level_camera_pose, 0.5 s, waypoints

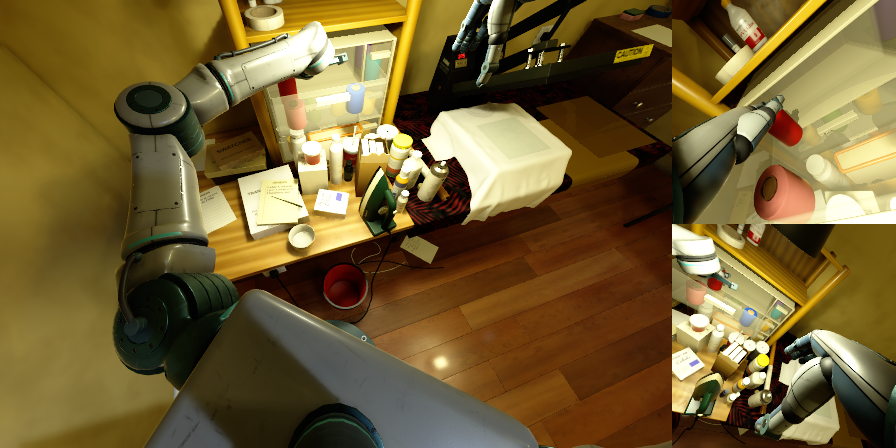R 236 196 443, 0 100 0, -6 0 100, 93, tips 15 -10 122, 21 103 119, 4 105 123, -13 105 119, -28 101 98. L -107 403 696, -9 98 15, 49 18 -85, 26, tips 56 -104 74, 27 -140 93, 5 -150 97, -17 -142 92, -39 -120 81. Camera 774, 0 87 50, 100 0 0
R559549361500600500494500600093t500500500i500500500m500500500r500500500l500500500 L473601424491598515549518415026t500500500i500500500m500500500r500500500l500500500

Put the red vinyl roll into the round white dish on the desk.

L470605430491598515550518415027
